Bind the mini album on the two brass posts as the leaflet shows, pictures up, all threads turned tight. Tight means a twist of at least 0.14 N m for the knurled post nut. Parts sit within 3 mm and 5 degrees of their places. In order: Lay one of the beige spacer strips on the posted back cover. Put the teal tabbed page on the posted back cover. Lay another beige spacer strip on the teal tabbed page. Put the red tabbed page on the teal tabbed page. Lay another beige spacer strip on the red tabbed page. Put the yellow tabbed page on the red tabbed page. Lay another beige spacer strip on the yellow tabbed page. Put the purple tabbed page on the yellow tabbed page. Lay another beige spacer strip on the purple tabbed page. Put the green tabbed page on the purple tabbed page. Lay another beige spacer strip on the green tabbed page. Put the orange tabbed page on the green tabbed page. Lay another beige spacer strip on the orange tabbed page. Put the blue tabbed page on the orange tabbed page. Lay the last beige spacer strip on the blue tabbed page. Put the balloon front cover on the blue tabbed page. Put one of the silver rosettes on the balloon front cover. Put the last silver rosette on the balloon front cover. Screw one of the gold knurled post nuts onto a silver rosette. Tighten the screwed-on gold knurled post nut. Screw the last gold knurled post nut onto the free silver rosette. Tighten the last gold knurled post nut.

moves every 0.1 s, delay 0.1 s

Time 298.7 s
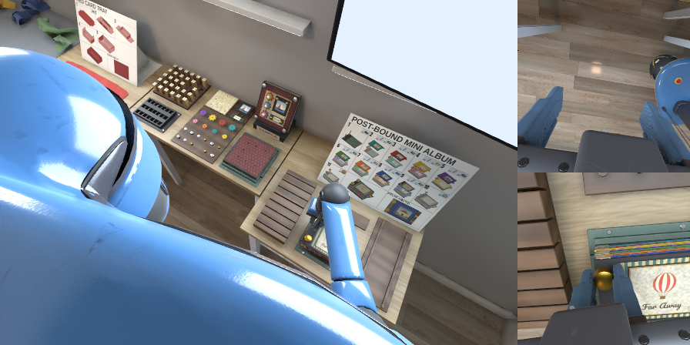C562 R552719318500600500585500447024e552649239 L384688377500600500584500446094e432638313

R500500499500552499500
R500500499499552500500
R500500499500553500500
R500500499500553500500
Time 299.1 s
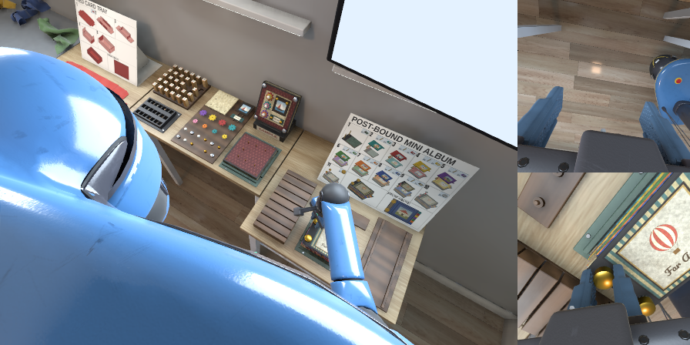C562 R552719318500600500522500403024e552649239 L384688377500600500584500446094e432638313

R500500499500551500500
R501500499500542500500
R500499498499531500500
R500499498499517500500
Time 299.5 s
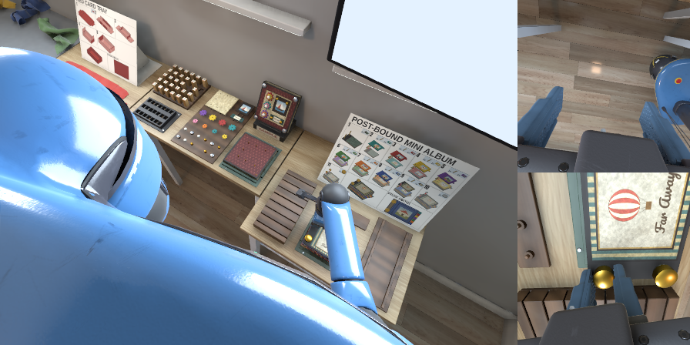C562 R552719318500600500456500410025e552649238 L384688377500600500584500446094e432638313

R500499498500506500500
hold
R500500499
hold
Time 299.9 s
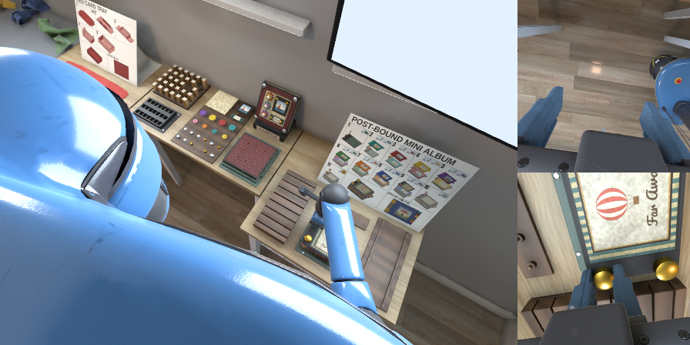C562 R552719318500600500448500415024e552649238 L384688377500600500584500446094e432638313

hold
R500499499500500500536
hold
hold
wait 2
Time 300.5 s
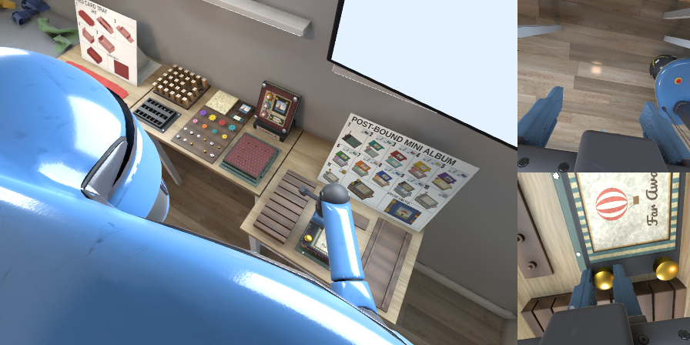C562 R552719318500600500448500415024e552649238 L384688377500600500584500446094e432638313

hold
R500500500
hold
R500498500
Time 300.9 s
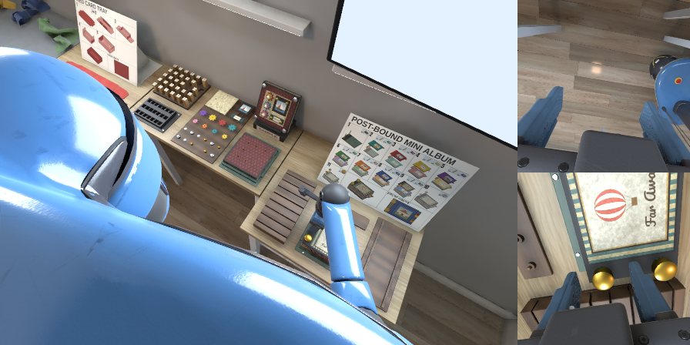C562 R552719318500600500448500415060e552649239 L384688377500600500584500446094e432638314

R500492500
R502484498
R510475493501500499500
R520471485502500499500
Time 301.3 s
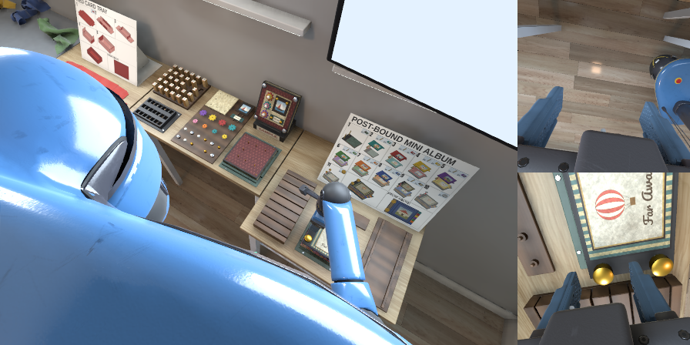C562 R552715317500600500448500415060e552650238 L384688377500600500584500446094e432638313

R530474477502500498500
R537479473502500498500
R541484471503500498500
R541486470503500497500
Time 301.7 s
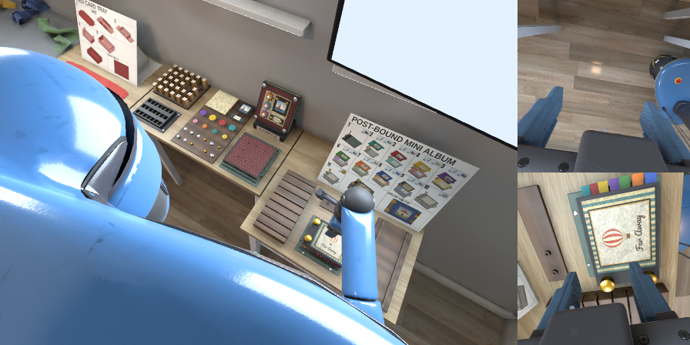C562 R564704309502600504448504415060e554652227 L384688377500600500584500446094e432638314

R541487469503500497500
R541487470503500497500
R539488471503500497500
R535489474502500497500
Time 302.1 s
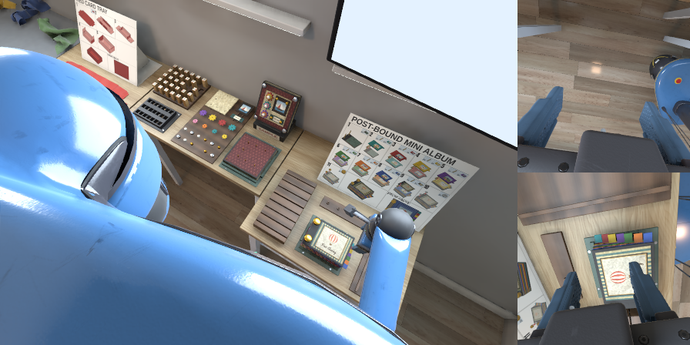C562 R582697296505599509448511415060e552652216 L384688377500600500584500446094e432638314

R527492481502500498500
R517495488
R508498495
hold
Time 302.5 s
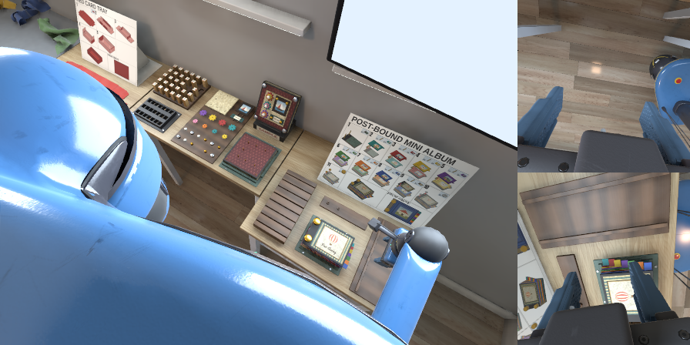C562 R594694287507599513448515416060e550652212 L384688377500600500584500446094e432638314

R500500500
hold
hold
hold
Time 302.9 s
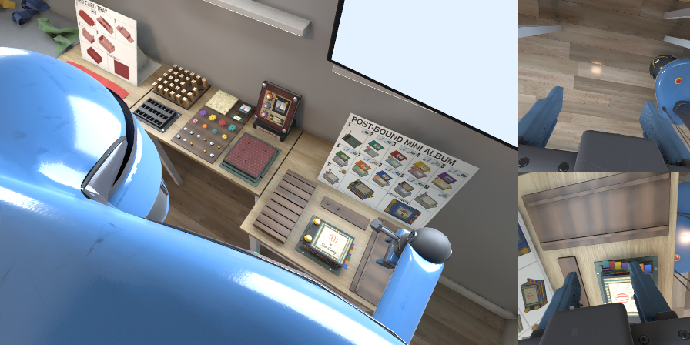C562 R594694287508599512448515416060e550652212 L384688377500600500584500446094e432638313

hold
hold
hold
hold
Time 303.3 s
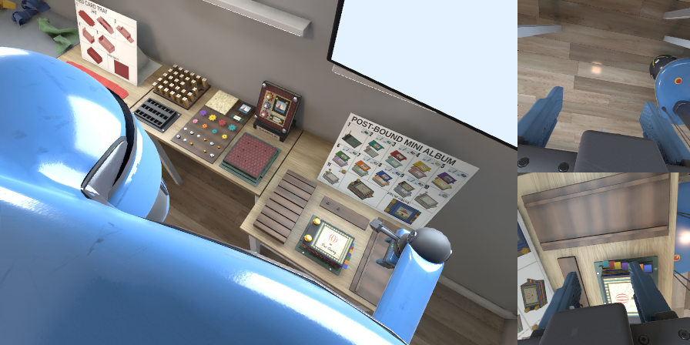C562 R594694287508599512448515416060e550652212 L384688377500600500584500446094e432638314

hold
hold
hold
hold
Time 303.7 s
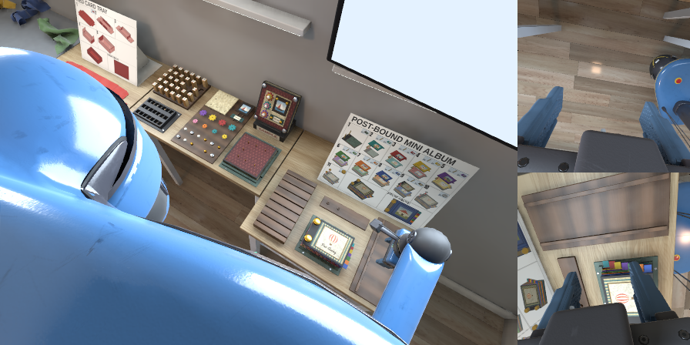C562 R594694287508599512448515416060e550652212 L384688377500600500584500446094e432638313

done
